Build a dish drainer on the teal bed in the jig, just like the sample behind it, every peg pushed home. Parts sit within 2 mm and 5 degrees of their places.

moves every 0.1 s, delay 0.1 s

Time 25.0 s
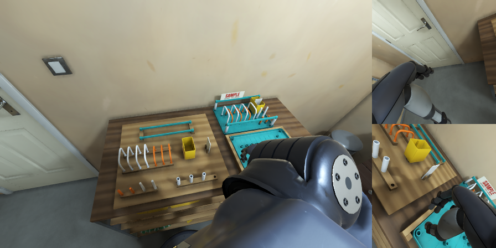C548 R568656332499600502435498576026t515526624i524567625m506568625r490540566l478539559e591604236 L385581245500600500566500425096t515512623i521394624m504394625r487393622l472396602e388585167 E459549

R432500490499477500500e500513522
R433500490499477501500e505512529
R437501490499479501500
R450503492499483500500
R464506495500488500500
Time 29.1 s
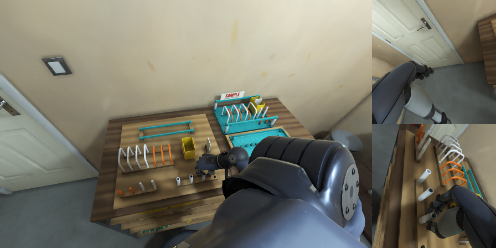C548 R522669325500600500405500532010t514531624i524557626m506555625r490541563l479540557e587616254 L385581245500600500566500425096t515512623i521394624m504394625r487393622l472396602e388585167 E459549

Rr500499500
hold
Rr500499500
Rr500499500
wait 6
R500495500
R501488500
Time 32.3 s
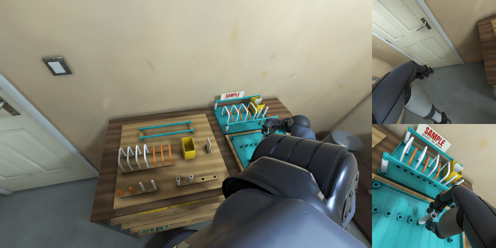C548 R613659379498600500510501599010t515531624i524557626m506555625r490539563l479540557e594614281 L385581245500600500566500425096t515512623i521394624m504394625r487393622l472396602e388585167 E459549

R556500535500525498500
R554500533500524498500
R546499528500520498500
R537499523500516498500
R523499515500510499500
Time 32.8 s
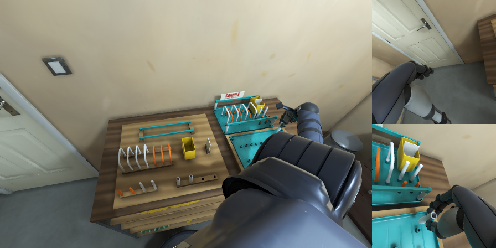C548 R638659394498600500546501589010t515531624i524557626m506555625r490539563l479540557e595607300 L385581245500600500566500425096t515512623i521394624m504394625r487393622l472396602e388585167 E459549

R512499507500505499500
hold
R501500500
R500500501500500499500
R500500501
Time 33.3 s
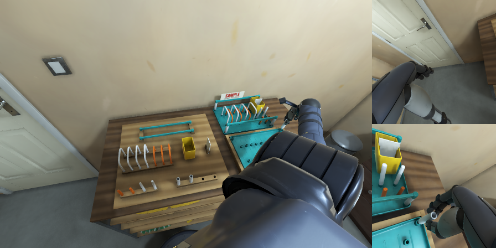C548 R645659398499600500555501583010t515531624i524557626m506555625r490539563l479540557e595603308 L385581245500600500566500425096t515512623i521394624m504394625r487393622l472396602e388585167 E459549

R500500500
R501502498502500499500
R502504497504500499500
R502506498
R501507499
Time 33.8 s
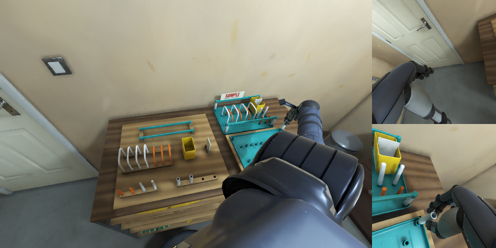C548 R646660398500600502555498583010t515531624i524557626m506555625r490539563l479540557e595604306 L385581245500600500566500425096t515512623i521394624m504394625r487393622l472396602e388585167 E459549

R500507500
R500507500
R500506500
R500506500501500500500
R500505500
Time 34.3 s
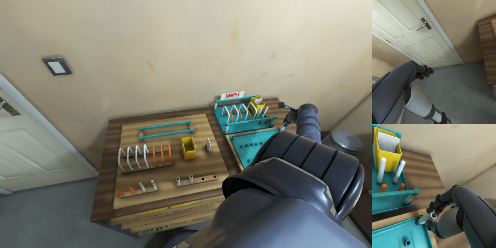C548 R646664398500600503555497583010t515531624i524557626m506555625r490539563l479540557e594605307 L385581245500600500566500425096t515512623i521394624m504394625r487393622l472396602e388585167 E459549

R500504500
R500502500
hold
hold
hold
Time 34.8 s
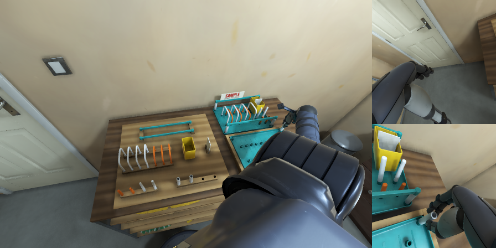C548 R646665398500600504555496583010t515531624i524557626m506555625r490539563l479540557e594605308 L385582245500600500566500425096t515512623i521394624m504394625r487393622l472396602e388585167 E459549

Rt500501500i500499500
Rt500500501i500500501m500500501
Rt500498500i500502500m500502500
Rt500497500i500503500m500503500
Rt500496499i500504499m500505499
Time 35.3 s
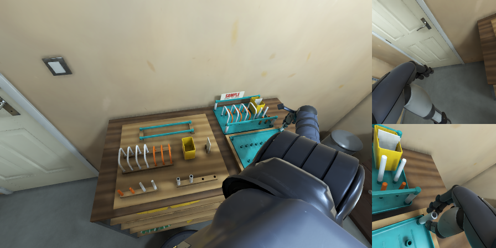C548 R646665398500600504555497583012t515530625i524558626m506556626r490539563l479540557e593605307 L385581245500600500566500425096t515512623i521394624m504394625r487393622l472396602e388585167 E459549

Rt500493500i500510500m500511500r500500501l500500501
Rt500496500m500510500
Rt500499500i500506500l500500502
Rr500501501
hold
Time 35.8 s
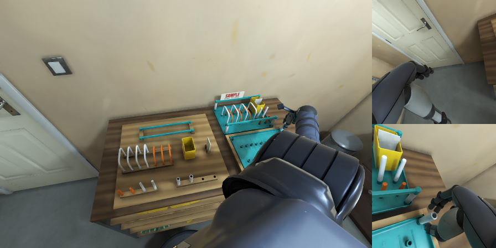C548 R646665398500600504555497583028t515525624i524568626m506568625r491539565l479540559e593605307 L385581245500600500566500425096t515512623i521394624m504394625r487393622l472396602e388585167 E459549

Rr500501501l500499501
Rr500501501
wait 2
R500493500
R499486500
R497478499500499500500
R492476497500497500500
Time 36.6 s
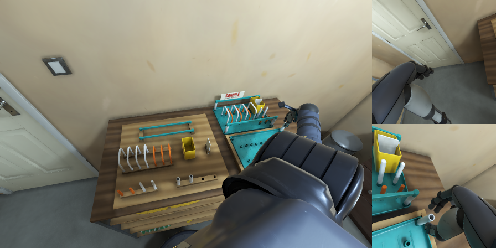C548 R645661398500600504555497583027t515525624i524568626m506568625r491540566l478539560e594605306 L385581245500600500566500425096t515512623i521394624m504394625r487393622l472396602e388585167 E459549

R479484492500492500500
R464495487499488500500
R449501481500483500500
R438503477500478500500
R434504474500476500500
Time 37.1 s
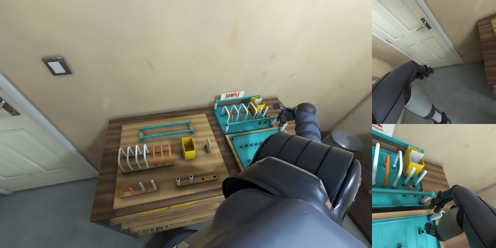C548 R628656391501600504536496593027t515525624i524568626m506568625r491540566l478539560e594611294 L385581245500600500566500425096t515512623i521394624m504394625r487393622l472396602e388585167 E459549

R434503473499476501500
R434503472499476501500
R435504471499476501500
R435504469500476501500
R435504468500476500500
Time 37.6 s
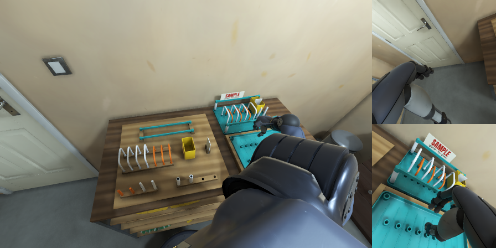C548 R593658377500600503493497600027t515525624i524568626m506568625r491540566l478539560e591617274 L385581245500600500566500425096t515512623i521394624m504394625r487393622l472396602e388585167 E459549

R436503467499476500500e496501475
R437503466499476501500e497500479
R438504465499476501500e498499481
R439504464499476500500e499498485
R439503463499476500500e500497488
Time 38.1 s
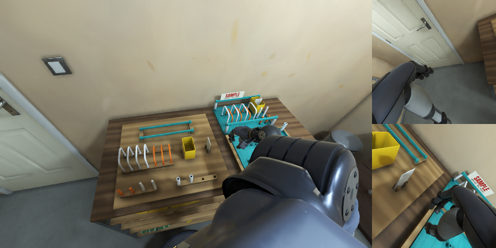C548 R560659359500600503452498588027t515525624i524568626m506568625r491540566l478539560e589617261 L385581245500600500566500425096t515512623i521394624m504394625r487393622l472396602e388585167 E459549

R439503462499476501500e500498491
R440503461499476501500e499499494
R441504460499476500500e498501498
R442504459499476500500e496503501
R444503459499476500500e494505504
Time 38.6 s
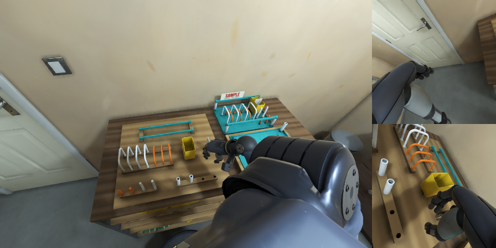C548 R528660338500600502419499559027t515525624i524568626m506568625r491540566l478539560e588616256 L385581245500600500566500425096t515512623i521394624m504394625r487393622l472396602e388585167 E459549

R452502463499479500500
R461502469499484500500
R475502480499489500500
R487501490499494501500
hold
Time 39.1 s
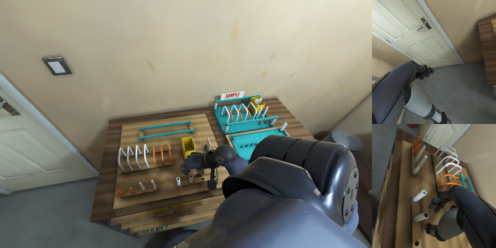C548 R508661322501600501405501533027t515525624i524568626m506568625r491540566l478539560e585619258 L385581245500600500566500425096t515512623i521394624m504394625r487393622l472396602e388585167 E459549

R499500499
hold
hold
R500508500
R500515501
R500519501
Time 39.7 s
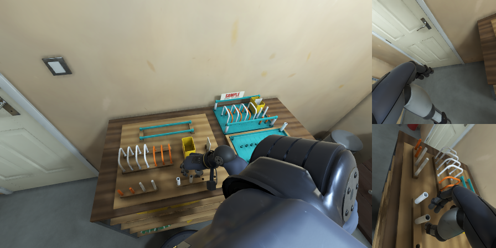C548 R507663322500600500405500532027t515525624i524568626m506568625r491540566l478539560e585619259 L385581245500600500566500425096t515512623i521394624m504394625r487393622l472396602e388585167 E459549

R499517501
R499510500
R500503500e497502497
hold
R500500500
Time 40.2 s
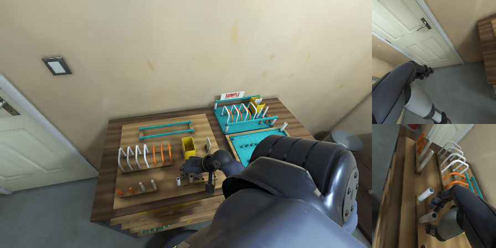C548 R507669322500600500405500532027t515525624i524568626m506568625r491540566l478539560e583620258 L385581245500600500566500425096t515512623i521394624m504394625r487393622l472396602e388585167 E459549

Rt500503501i500495500m500496500
Rt500504501i500494500m500495500
Rt500505500i500494500m500495500
Rt500506500i500493500m500495500
Rt500506500i500494500m500495500
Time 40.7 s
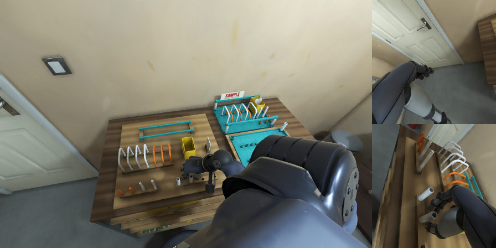C548 R507669322500600500405500532019t515529625i524563626m506564625r491540566l478539560e583620258 L385581245500600500566500425096t515512623i521394624m504394625r487393622l472396602e388585167 E459549

Rt500505500i500493500m500495500
Ri500493500m500494500
Rt500500499i499498499m500494500
Rt501503499i499498498m500499499
Rt501507498i499496498m500500498r499500499l501500499
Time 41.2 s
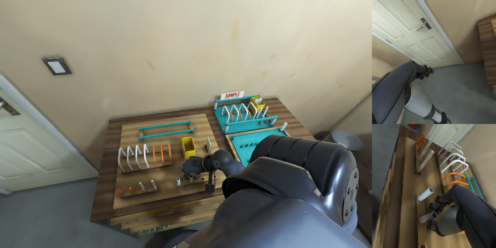C548 R507669322500600500405500532009t514532625i525556627m506556626r491540566l478539560e583620258 L385581245500600500566500425096t515512623i521394624m504394625r487393622l472396602e388585167 E459549

Rm500500499r499500498l501500498
hold
Rr500500498l500501498
hold
hold
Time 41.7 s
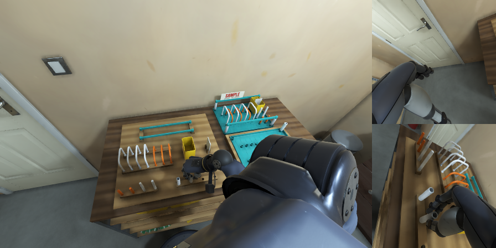C548 R507669322500600500405500532009t514533625i525556626m506557626r490540563l479540557e583620258 L385581245500600500566500425096t515512623i521394624m504394625r487393622l472396602e388585167 E459549

Rt501503499i499497499r500499500
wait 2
Rr500499500
hold
Ri500499500
hold
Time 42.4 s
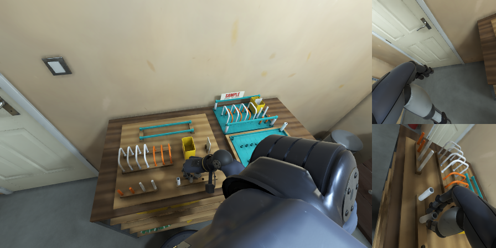C548 R507669322500600500405500532009t514532625i525556626m506557625r490539563l479540557e583620258 L385581245500600500566500425096t515512623i521394624m504394625r487393622l472396602e388585167 E459549

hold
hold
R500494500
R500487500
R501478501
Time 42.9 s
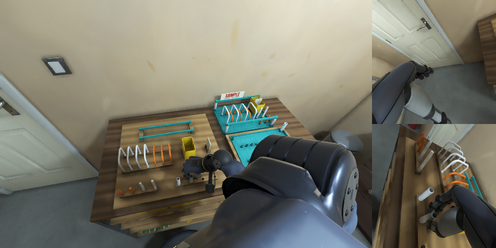C548 R507668322500600500405500532009t514532624i525557626m506557625r490539563l479540557e583620258 L385581245500600500566500425096t515512623i521394624m504394625r487393622l472396602e388585167 E459549

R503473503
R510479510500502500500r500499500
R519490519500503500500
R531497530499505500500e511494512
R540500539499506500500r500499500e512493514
